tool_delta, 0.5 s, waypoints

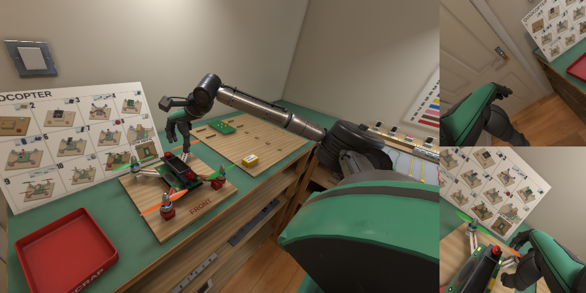R -100 308 497, 0 100 -1, -69 1 73, 56, tips 15 11 124, 24 82 125, 6 82 125, -10 40 66, -21 39 60. L -464 218 -37, -1 100 0, 71 1 -71, 96, tips 15 12 123, 21 -106 124, 4 -106 125, -13 -107 122, -28 -104 102. Base. Head -46 26. Camera 1303, 5 52 85, 99 -10 0

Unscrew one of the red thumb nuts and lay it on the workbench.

R532514500500500499500t500500500m500500500r500500500l500500500 L500500500499500499500 B500501500 E501500
